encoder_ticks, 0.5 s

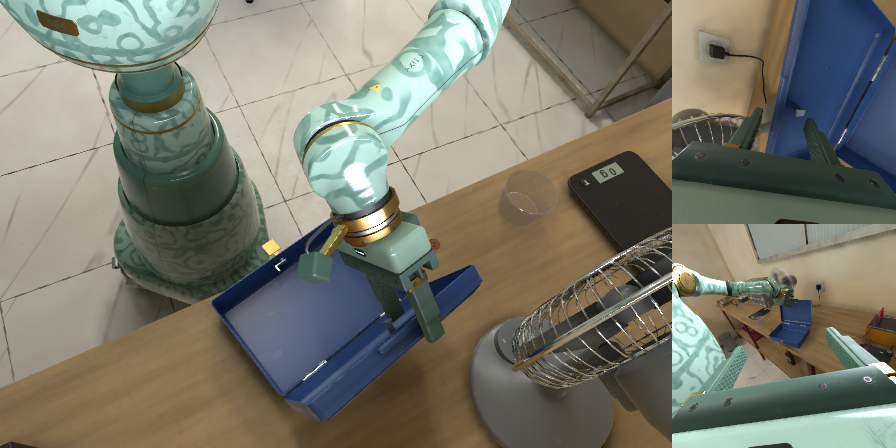R joints 38 27 -21 103 -99 94 -76, 422 -66 394, -11 97 -21, 99 10 -4, 110. L joints -13 69 1 115 50 -96 -156, 385 570 208, 38 59 -71, -39 -60 -70, 58. Torso joints 503. Camera 595 502 747, -48 -8 -87, -30 95 8
2476,2358,1813,3218,918,3115,1178,110,1900,2835,2059,3353,2616,961,277,58,503

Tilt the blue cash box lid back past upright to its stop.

2477,2357,1812,3218,917,3115,1179,110,1804,2870,2215,3563,2807,706,442,107,503
